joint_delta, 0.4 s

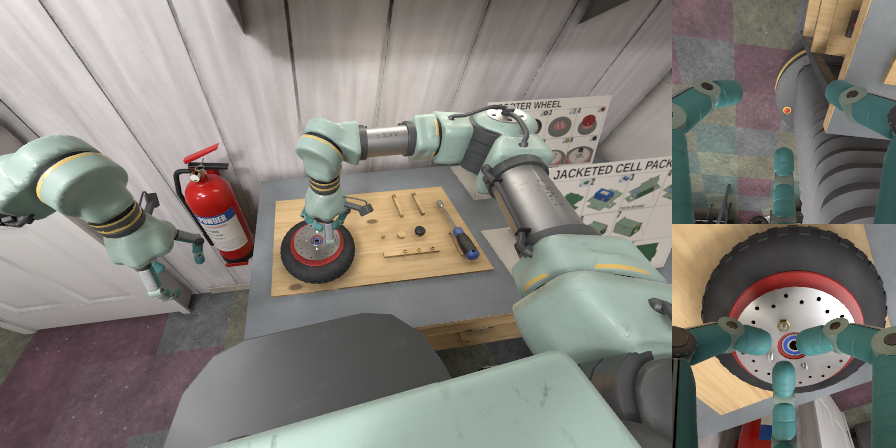R joints 91 25 -93 107 -124 105 113, 460 -75 107, 0 0 -100, -43 90 -1, 21, tips 0 -19 132, 16 9 132, -16 9 132. L joints 98 54 -94 127 -120 108 -19, 393 241 148, 1 0 -100, 54 -84 0, 70, tips 0 43 147, 37 -21 147, -37 -21 147. Torso joints 393. Base. Head -13 49. Camera 102 -16 564, 63 -14 -76, -22 -98 0

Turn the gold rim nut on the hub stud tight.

R479499491495485484505501t500500500i501501500m500500500 L500500500500500500500501i500500500m500500500 B500500500
